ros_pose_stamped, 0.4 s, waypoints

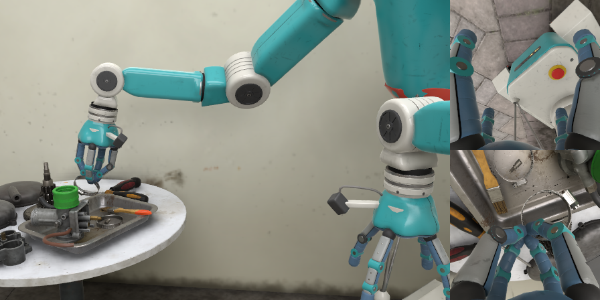R 450 -671 88, 19 -9 -98, 72 -67 20, 0, tips 0 -5 123, 10 0 122, 0 5 120, -7 0 123. L 288 -40 67, 0 1 -100, 0 -100 -1, 126, tips 0 73 123, 73 0 123, 0 -73 123, -73 0 123. Camera 831 261 396, -60 -76 -25, -78 62 0
right_pose: {position: {x: 0.4505, y: -0.6707, z: 0.0879}, orientation: {x: 0.911, y: 0.400, z: 0.070, w: 0.078}}
right_gripper: {position: 0.0000}
right_thumb: {thumb_x: 0.0000, thumb_y: -0.0048, thumb_z: 0.1226}
right_index: {index_x: 0.0095, index_y: 0.0000, index_z: 0.1223}
right_middle: {middle_x: 0.0000, middle_y: 0.0054, middle_z: 0.1203}
right_ring: {ring_x: -0.0066, ring_y: 0.0000, ring_z: 0.1228}
left_pose: {position: {x: 0.2876, y: -0.0400, z: 0.0670}, orientation: {x: -1.000, y: -0.001, z: 0.001, w: 0.003}}
left_gripper: {position: 0.1261}
left_thumb: {thumb_x: 0.0000, thumb_y: 0.0727, thumb_z: 0.1231}
left_index: {index_x: 0.0728, index_y: 0.0000, index_z: 0.1231}
left_middle: {middle_x: 0.0000, middle_y: -0.0728, middle_z: 0.1231}
left_ring: {ring_x: -0.0728, ring_y: 0.0000, ring_z: 0.1231}

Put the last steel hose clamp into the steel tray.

right_pose: {position: {x: 0.4686, y: -0.6677, z: 0.0392}, orientation: {x: 0.920, y: 0.375, z: 0.071, w: 0.087}}
right_gripper: {position: 0.0002}
right_thumb: {thumb_x: 0.0000, thumb_y: 0.0077, thumb_z: 0.1147}
right_index: {index_x: -0.0085, index_y: 0.0000, index_z: 0.1105}
right_middle: {middle_x: 0.0000, middle_y: -0.0086, middle_z: 0.1108}
right_ring: {ring_x: 0.0124, ring_y: 0.0000, ring_z: 0.1101}
